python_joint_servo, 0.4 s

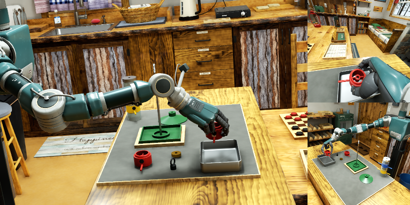R joints 62 36 -52 63 -131 53 -120, 773 -229 114, 23 44 -87, 87 -49 -1, 49, tips 15 15 124, 24 78 125, 6 79 125, -10 42 56, -22 42 51. Torso joints 729. Base. Camera 790 -1610 644, -13 95 -30, 99 11 -10
arm.servo_j([1.085, 0.628, -0.900, 1.105, -2.292, 0.925, -2.088])
arm.gripper.move(0.049)
arm.move_thumb(0.015, 0.015, 0.124)
arm.move_index(0.024, 0.078, 0.125)
arm.move_middle(0.006, 0.079, 0.125)
arm.move_ring(-0.010, 0.042, 0.056)
arm.move_little(-0.022, 0.042, 0.051)
torso.move(0.729)
base.move(0.000, 0.000, 0.000)

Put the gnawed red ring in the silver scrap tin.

arm.servo_j([1.070, 0.592, -0.909, 0.984, -2.280, 0.828, -2.147])
arm.gripper.move(0.034)
arm.move_thumb(0.016, 0.032, 0.121)
arm.move_index(0.023, 0.070, 0.124)
arm.move_middle(0.006, 0.069, 0.123)
arm.move_ring(-0.011, 0.042, 0.056)
arm.move_little(-0.021, 0.042, 0.051)
